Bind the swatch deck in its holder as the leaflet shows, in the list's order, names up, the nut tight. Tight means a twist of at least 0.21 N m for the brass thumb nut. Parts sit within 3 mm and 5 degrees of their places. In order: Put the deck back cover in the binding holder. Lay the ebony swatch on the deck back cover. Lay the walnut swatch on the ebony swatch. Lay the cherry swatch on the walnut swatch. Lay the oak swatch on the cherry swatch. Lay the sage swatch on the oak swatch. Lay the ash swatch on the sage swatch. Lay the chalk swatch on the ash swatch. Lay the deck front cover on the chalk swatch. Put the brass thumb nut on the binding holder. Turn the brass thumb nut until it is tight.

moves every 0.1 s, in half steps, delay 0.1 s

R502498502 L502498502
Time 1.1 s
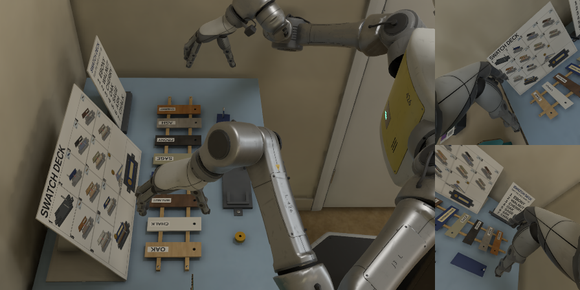C546 R502709525500600500400500508104t509490633i525612635m507613635r489613631e564718577 L486700396500600500600500492104t509510633i525388635m506387635r489387631e556694331

R502496500 L502494500
R502488500e500490498 L502486500e498490502
R502476502e500478500 L502476500e498478502
R504464501e500466500 L504466501e498468502
R504456501e498460498 L504456501e496462503
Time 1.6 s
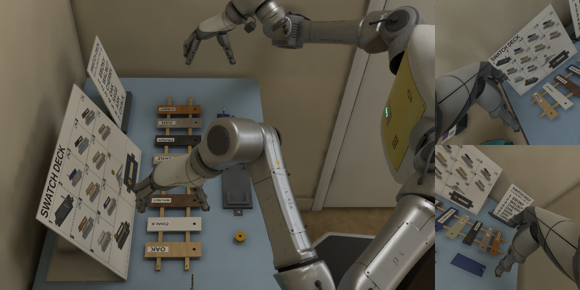C546 R502704525500600500400500508104t509490633i525612635m507613635r489613631e564713577 L486696396500600500600500492104t509510633i525388635m506387635r489387631e556689331

R502446500e495452497 L502446502e495454505
R502446500e496450499 L502446502e495454505
R502448502e498452500 L502448502e494454503
R502458502e500458500 L502456502e498460502
R502458502e500460500 L502458500e498460502
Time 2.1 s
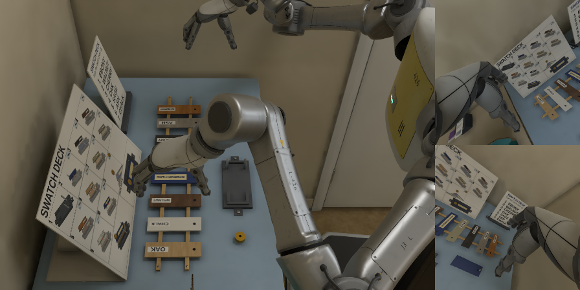C546 R502691525500600500400500508104t509490633i525612635m507613635r489613631e563701577 L486683396500600500600500492104t509510633i525388635m506387635r489387631e556677331

R504458501e500460498 L504456499e496460503
R504458501e500460500 L504456501e496462503
R502460502e500462500 L502460502e496464503
R502462502e500462498 L502462502e496464503
R502458500e500460498 L502458502e496462503
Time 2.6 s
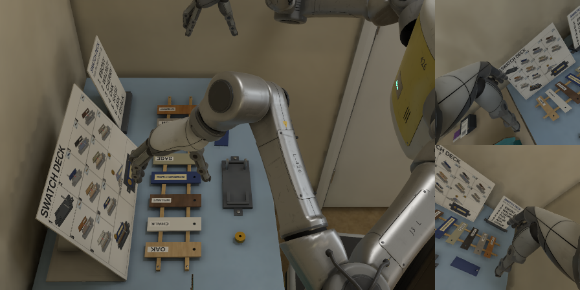C546 R502681525500600500400500508104t509490633i525612635m507613635r489613631e563690577 L486672396500600500600500492104t509510633i525388635m506387635r489387631e556666331

R502456500e500458498 L504456501e496460503
R502456502e500458500 L504456499e498458502
R504456501e500458500 L502454500e496458503
R504456501e500458500 L502456502e497460505
R502456502e500458498 L502456502e497460505
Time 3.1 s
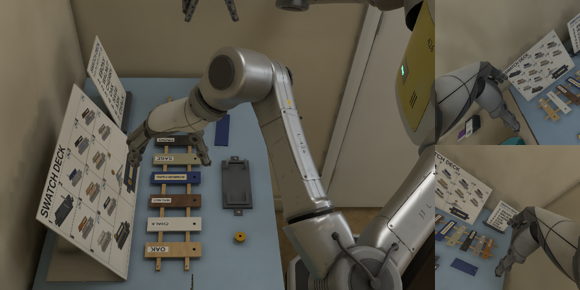C546 R502669525500600500400500508104t509490633i525612635m507613635r489613631e563679577 L486661396500600500600500492104t509510633i525388635m506387635r489387631e556655331

R502456502e500458498 L502454502e496458503
R502456500e500456500 L502454502e496458503
R504460499e502460500 L504460501e498462502
R504470501e504468501 L504470501e500470502
R502482502e504482501 L504482499e500482502
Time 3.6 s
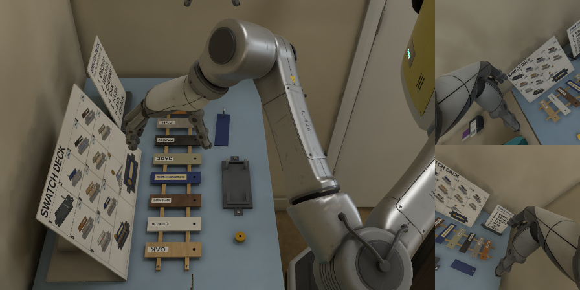C546 R502659525500600500400500508104t509490633i525612635m507613635r489613631e564668577 L486650397500600500600500492104t509510633i525388635m506387635r489387631e556644331

hold
R502498500
hold
L502496502
hold
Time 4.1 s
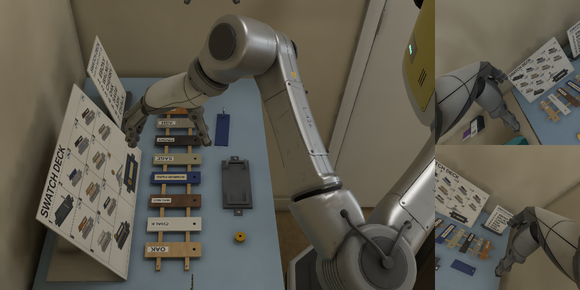C546 R502659525500600500400500508104t509490633i525612635m507613635r489613631e564668577 L486650396500600500600500492104t509510633i525388635m506387635r489387631e556644331

B501502501
B505511505
B511525512
B516539518
B520548522
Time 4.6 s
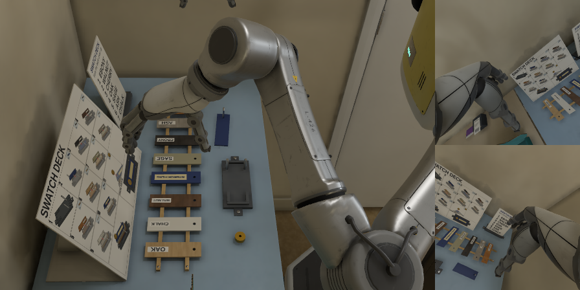C546 R496659514500600499400500505104t509490633i525612635m507613635r489613631e556668565 L484649385500600499600500495104t509510633i525388635m506387635r489387631e556644319

B521552524
B520550523
B517543520
B513531514
B507516507
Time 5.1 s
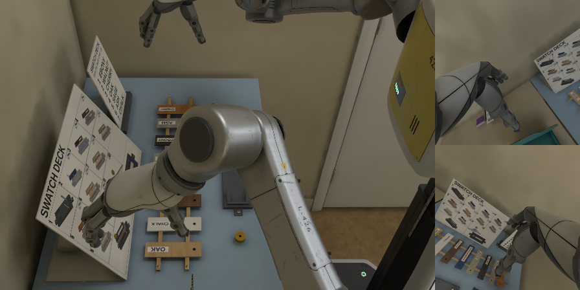C546 R480658475500600501400500498104t509490633i525612635m507613635r489613631e537668536 L478650346500600501600500502104t509510633i525388635m506387635r489387631e555643290

hold
hold
hold
hold
hold
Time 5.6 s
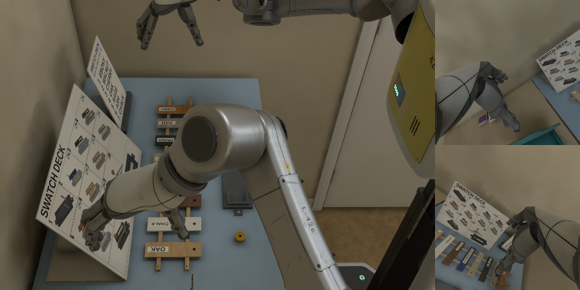C546 R480659477500600500400500497104t509490633i525612635m507613635r489613631e536668534 L479649347500600500600500503104t509510633i525388635m506387635r489387631e555644288

hold
hold
hold
hold
Ri499500500m500497500
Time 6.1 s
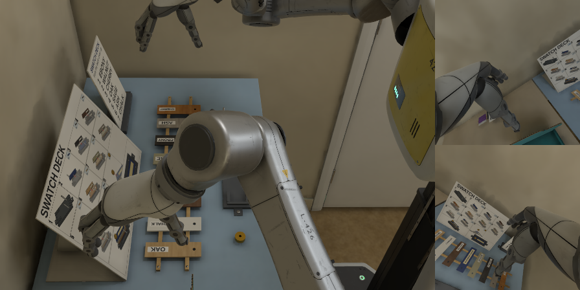C546 R480659476500600500400500497104t509490633i525612635m507613635r489613631e536667534 L478650346500600500600500503104t509510633i525388635m506387635r489387631e555644288

Ri497500500m499479497r499486501
Ri494500500m499449481r499458493
Ri493500499m500441454r500435464
Rm501460451r501449445
Rm501485466r502474454
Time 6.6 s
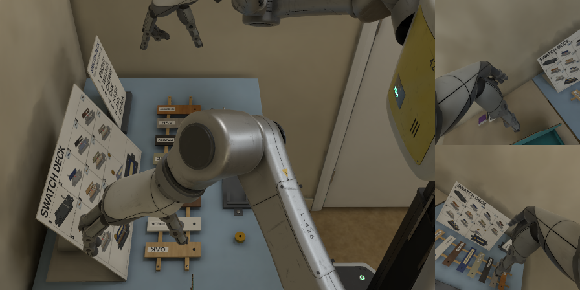C546 R480659475500600500400500497074t509490633i517612634m506549594r488547598e536668534 L478650346500600500600500503104t509510633i525388635m506387635r489387631e555644288

Rr501495478
Rm500499496r501499493
Rr500501495
Rr500501496
hold
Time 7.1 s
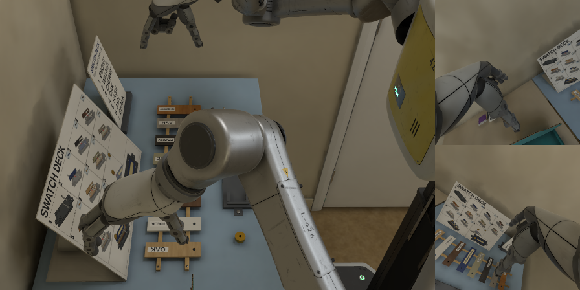C546 R480659476500600500400500497073t509490633i517612634m506547580r489544573e536668534 L478650346500600500600500503104t509510633i525388635m506387635r489387631e555644288

R504502501t500503501i499493502r500500499
R510522512t501507501i499490502e519498529
R519546525t502510501i500487501e543492564
R529570540500502500500t502511500i500489500e566486588
R536586546t501509499i500490497e580494588
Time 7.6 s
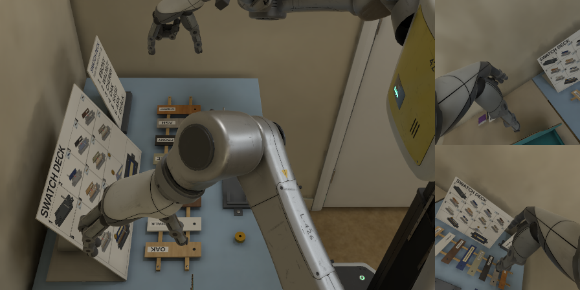C546 R483668480500600501400500498056t510500634i516598636m506547580r489544572e545666545 L478650346500600500600500503104t509510633i525388635m506387635r489387631e555643288

R539596550498502500500t502509498i500491494e587518570
R537598548498504500500t502509495i500490491
R534598547t502510492i500496495
R536596545500502500500t502509490i500496495e590552525
R536596546500502500500t501503495i500497496e592552519
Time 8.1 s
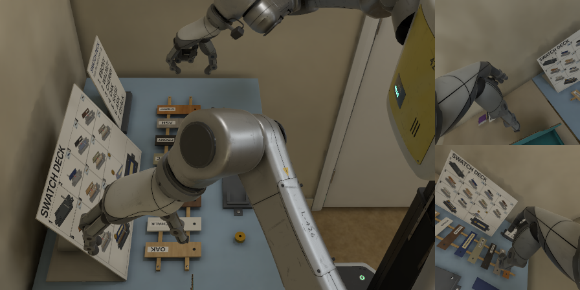C546 R492694492500600500400500500034t514516626i516586627m506547580r489544572e569675558 L478650346500600500600500503104t509510633i525388635m506387635r489387631e555644288

R537596548500504500500t501502497
R537596548t499501502i500498500
R536596546t500509500i501491499m500500497r500500497
R536596546500502500500t500500499i500500499m500501500r500500499
R536596546500504502500t500502499i500498499
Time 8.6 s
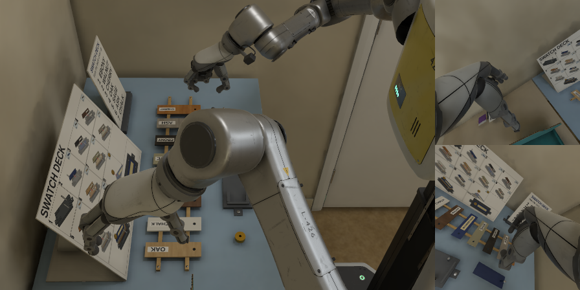C546 R502720504501600500400501502024t515522624i517578623m506547579r489544570e594683562 L478650346500600500600500503104t509510633i525388635m506387635r489387631e555644288

R536596546500504502500t500497498i500505500m500500502r500500502
R536596545r500500501
R534594543500502500500i500503500e560516496
R531592537500504500500e551518489
R521578525e534522484
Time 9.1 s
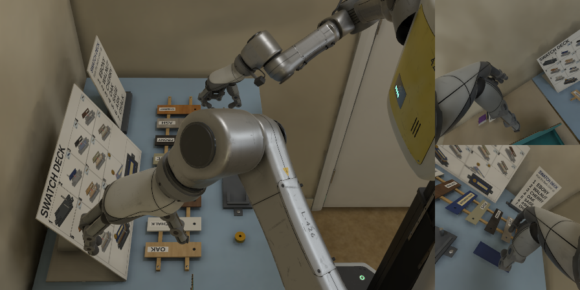C546 R511745516501600500400501505030t515519622i517583623m506547581r489543571e612688560 L478650346500600500600500503104t509510633i525388635m506387635r489387631e555644288

R512560512e519522482
R507534503
R502510502
hold
hold
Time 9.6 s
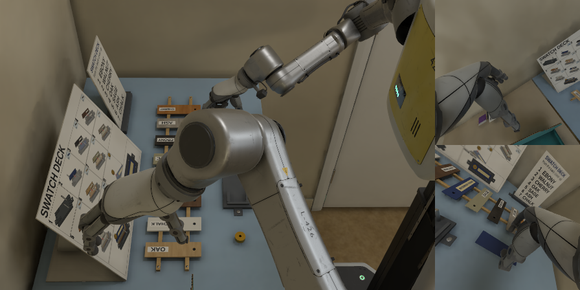C546 R512754517500600500400500505030t515519622i517583623m506547581r489543571e615691558 L478650346500600500600500503104t509510633i525388635m506387635r489387631e555644289

hold
hold
R502496498
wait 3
R502514500
R500532500
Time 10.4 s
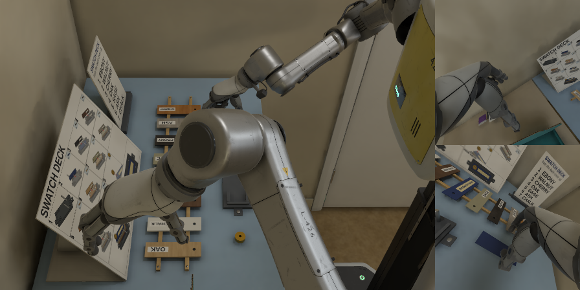C546 R512755517500600500400500505030t515519622i517583623m506547581r489543571e615691558 L478650346500600500600500503104t509510633i525388635m506387635r489387631e555644288

R500544500
R502546498
R502542498
R502532500
R502518500500502502500
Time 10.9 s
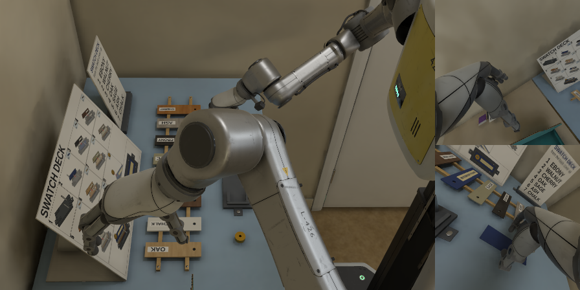C546 R512766517501600500400501505030t515519622i517583623m506547581r489543571e615697553 L478650346500600500600500503104t509510633i525388635m506387635r489387631e555644288

hold
hold
hold
R502500500
R502504500
R502508500
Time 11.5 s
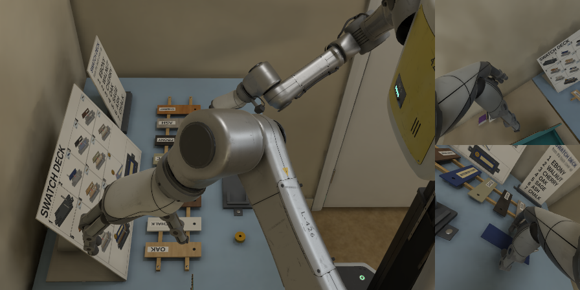C546 R512767517500600500400500506030t515519622i517583623m506547581r489543571e616698551 L478650346500600500600500503104t509510633i525388635m506387635r489387631e555644288

R502510500
R502510502
R502510502
R502498500
Rt500500501i499500501
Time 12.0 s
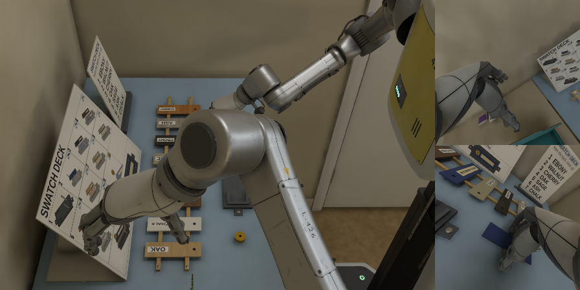C546 R512768517500600500400500506030t515519622i517583623m506547581r489543571e616698551 L479650346500600500600500503104t509510633i525388635m506387635r489387631e555644288

hold
hold
hold
hold
Rt500501500i500499500
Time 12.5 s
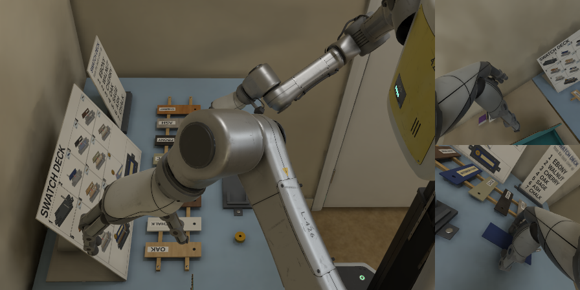C546 R512768517500600500400500506030t514519622i516583623m506547581r489543571e616698551 L478650346500600500600500503104t509510633i525388635m506387635r489387631e555644288

Rt501504500i501496500
R502502502t501508500i501492500
Rt502510500i501490500
R502504500t501509500i501490501
Rt500499500i500499500
R504504499t500502499i500497499m500500498r500500499
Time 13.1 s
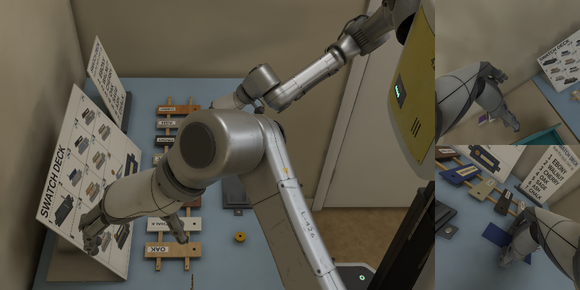C546 R512768517499600500400499506020t515525623i517576624m506547580r489543571e616698551 L478650346500600500600500503104t509510633i525388635m506387635r489387631e555644289

R504502499t500504498i501496498m500500496r500500497
Rt500505499i501495499
R502502500t500505499m500500497r500500497
Rt500505499m500500497r500500497
Rt500505499m500500497r500500497
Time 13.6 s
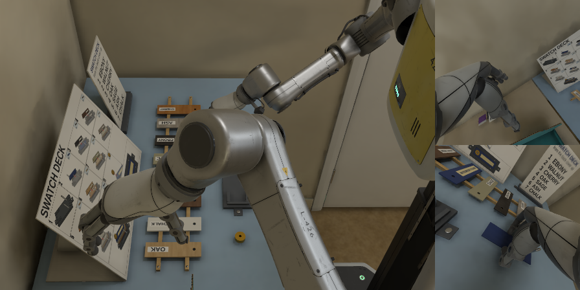C546 R512768517500600500400500506020t515525622i517575623m506547576r489544568e616698551 L478650346500600500600500503104t509510633i525388635m506387635r489387631e555644289

Rt500505499m500500497r500500497
Rt500505499m500500497r500501497
hold
Rt500505499m500501497r500501498
hold
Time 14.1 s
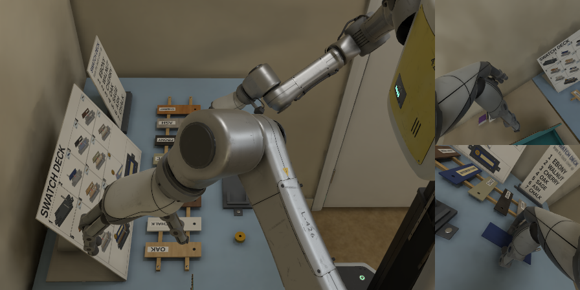C546 R512768517500600500400500506021t515525622i517575623m506547571r489545563e616698551 L478650346500600500600500503104t509510633i525388635m506387635r489387631e555644289

R502500500t500505499r500501499
R502482500t500505499
R502458500500498500500m500500501r500500501
R504442497502484500500t500506499i500494498
R503438495506466499500t501507499i501493498r499500500
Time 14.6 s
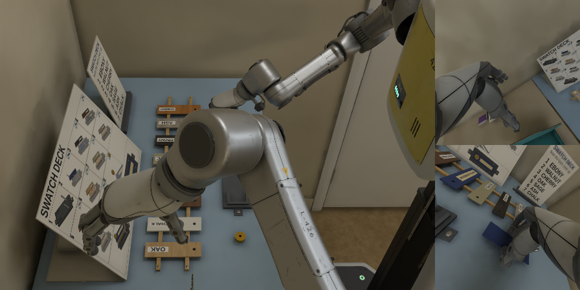C546 R512761517500600501400500502020t516525622i517575623m506548570r489545563e615694555 L478650346500600500600500503104t509510633i525388635m506387635r489387631e555644289

R504446489510452500500t500507499i501493498m500500499r500501499
R504456485512444500500t500505499i501495499m500500498r500501498
R507466481512442498500t500498501i500502502m500499504r500499503
R506478485508458499500t500501501i500501502m500499511r500497509
R505490491i500500501m500499509
